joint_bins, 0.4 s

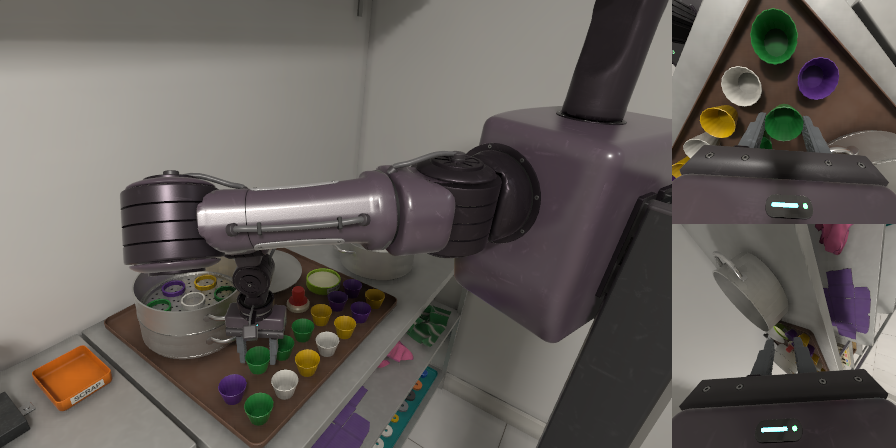R joints -48 33 35 125 -55 6 154, 359 -280 151, 62 58 -53, -71 12 -70, 28. L joints 89 72 -121 110 -59 -11 91, 373 346 56, 0 -1 -100, 56 83 0, 50. Torso joints 848. Base. Camera -195 572 676, 73 -51 -45, -55 -83 6

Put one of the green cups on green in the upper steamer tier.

129 129 128 128 128 128 129 64 177 142 146 151 67 155 135 108 127 128 128 128
